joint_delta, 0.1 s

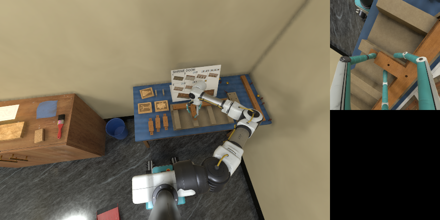R joints 69 55 -89 99 84 -86 46, 494 -322 65, -23 0 -97, 97 -2 -23, 61, tips 0 -37 199, 32 19 199, -32 19 199. Torso joints 453. Base. Camera 41 -18 1156, 43 -5 -90, -13 -99 0

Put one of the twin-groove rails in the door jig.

R522510490517514493507499t500501500i499499500m500500500 T499 B500500500
